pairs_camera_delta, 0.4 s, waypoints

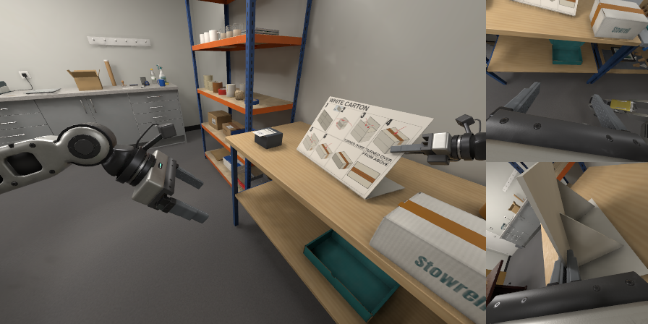R 493 -38 565, -49 0 87, 83 29 47, 3. L -96 79 382, 67 52 53, 28 48 -83, 98. Base. Camera 421, 0 -86 -50

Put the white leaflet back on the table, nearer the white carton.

R: position x=-65 y=+26 z=-47 rotation rx=+0.5 ry=-2.0 rz=-1.0 grip=-3 | L: position x=+0 y=+0 z=+0
